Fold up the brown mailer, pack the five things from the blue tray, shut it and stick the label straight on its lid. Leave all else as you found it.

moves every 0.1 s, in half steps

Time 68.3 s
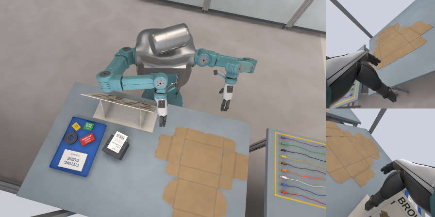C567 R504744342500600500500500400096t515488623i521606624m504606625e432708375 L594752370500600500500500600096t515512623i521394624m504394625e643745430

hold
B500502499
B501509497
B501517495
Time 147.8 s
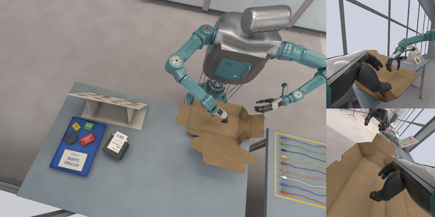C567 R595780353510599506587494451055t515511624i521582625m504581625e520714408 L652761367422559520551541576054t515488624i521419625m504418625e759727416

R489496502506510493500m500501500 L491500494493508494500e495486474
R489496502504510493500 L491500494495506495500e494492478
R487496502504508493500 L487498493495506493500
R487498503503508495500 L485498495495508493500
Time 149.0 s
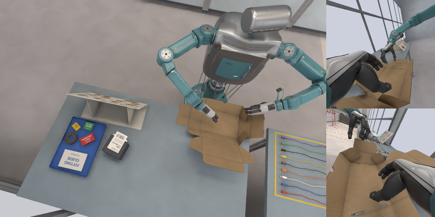C567 R582776355540591511560483422055t515511624i521582625m504582625e507719423 L639761361448582525580537547054t515488624i521419625m504418625e748734395

R452498506511532474500 L453504482479528475500e444484423
R442500504514536472500 L445510481475532472500e430496422
R432506502516540471500 L437522479473534470500
R427512499515542468500 L433534478473534470500
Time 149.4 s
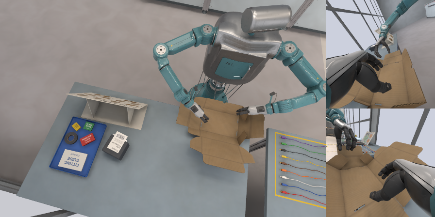C567 R570776356560580506533483407055t515511624i521582625m504582625e501723434 L628765356472594519595524520054t515488624i521419625m504418625e733732378

R421520498515542468500 L433544480473536470500
R416528493515540468500 L433548480473536472500
R412532490515540468500 L438562483475532474500
R412532490515542468500 L446580485476528477500
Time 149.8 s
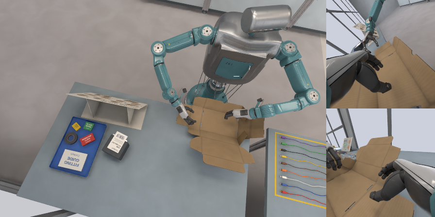C567 R552781354577563493500490401055t515511624i521582625m504582625e498731446 L615778351495600505600505492054t515488624i521419625m504418625e712734366

R416536483514540470500e505550534 L463588490483520484500
R421542468514536472500e516562511 L484586497
R439550447510526480500e529568479 L498578500
R466548428504514491500e542568445 L502566498
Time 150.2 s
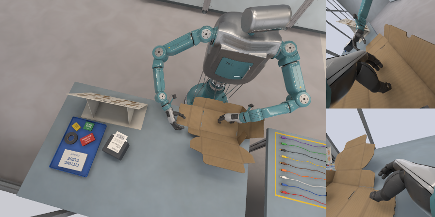C567 R538790345584550480477500403055t515511624i521582625m504582625e501743448 L612795350500600500599500486054t515488624i521419625m504418625e703740366

R488538438e539552447 L500546500
R500518469 L500520500
R502506492
Lt499497500
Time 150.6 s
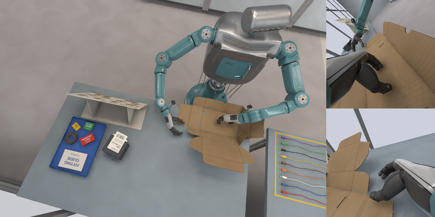C567 R537793339584550479476500403055t515511624i521582625m504582625e506749441 L612797350500600500599500486056t516490624i521419625m504418625e702742366

hold
Li500499501
Lt498496501i500499501
R499500496
Li500498500
R499502496
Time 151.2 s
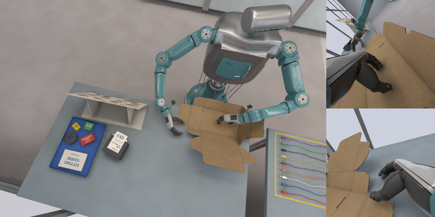C567 R537793339584550479476500403055t515511624i521582625m504582625e506749440 L612796350500600500599500486056t516489625i521419626m504418625e703742366

Lt498496500
Li500498500
Lt498495500
Re505512505
Re511526508
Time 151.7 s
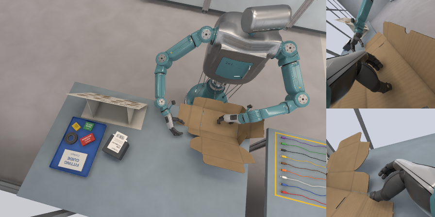C567 R537793339584550479476500403055t515511624i521582625m504582625e507750441 L612796350500600500599500486056t516489625i521418625m504418625e702742366

Re517532508
Re519532508
Re521532506
R500502498e522534504 Lt497495499
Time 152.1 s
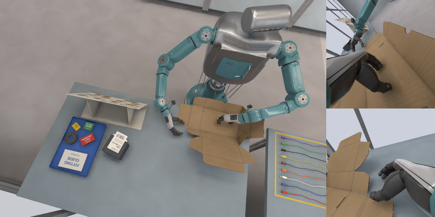C567 R537793339584550479476500403055t515511624i521582625m504582625e511757442 L612796350500600500599499486055t516489625i521418625m504418625e702742366

Re526536503
Re529536500
R507502497e531536498 Lt497494500
R533504490e531532496 Li501498500
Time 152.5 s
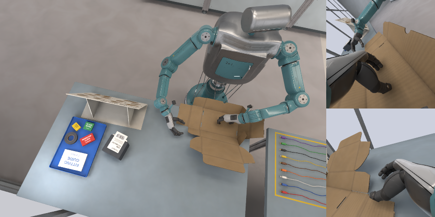C567 R538793338584550479475500403055t515511624i521582625m504582625e517765442 L612797350500600500599500487056t515489624i521418625m504418625e703742366

R560506484
R573508480500498500500
R570506488 Lt497494500
R550498514501504504500
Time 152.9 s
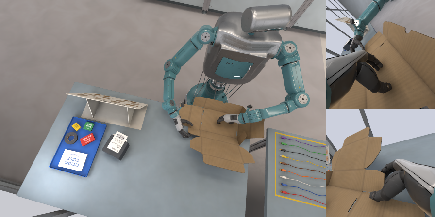C567 R553794336584550479476500403055t515511624i521582625m504582625e521769441 L612797350500600500599500487055t516489624i521418625m504418625e703742366

R534490546503508507500
R530480561504510509500 Li500499501
R543472560504512511500 Lm501500501
R561466541505514513500
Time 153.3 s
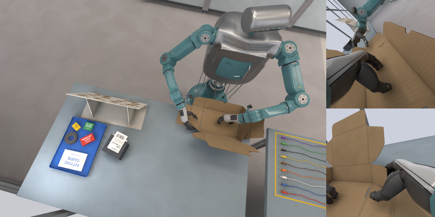C567 R560790348577558474468500405056t515511624i521583625m504582625e515767453 L612796350500600500599500487056t515489624i521418626m504418625e703742366

R574464519507516516500i500498501 Lt496493500
R580474498507524516500i500498501
R579488483505532513500i501497500
R575506471506536511500 Lm499500500
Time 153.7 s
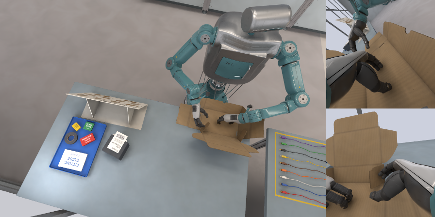C567 R574785348566566465453500412055t515511624i521582626m504582625e525775451 L612796350500600500599500487055t515489625i521418626m504418626e703742366

R569520463506538509500 Lt496493500
R553526460507536507500
R533526468507526506500 Lm500500499
R495504495502500500500i500501500 Li501499499
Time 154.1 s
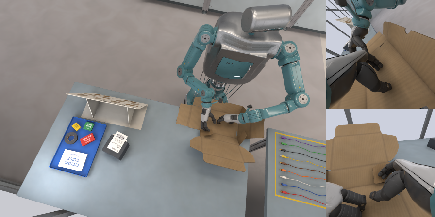C567 R585789341553571453433500426054t515511624i521580625m504582625e545784443 L612796350500600500599500487055t515488625i521418626m504418625e703742366

R459484522497474495500 Lt496493499
R430476535494460491500
R417482534494454489500i500501500 Lm500500501
R416496522493462486500
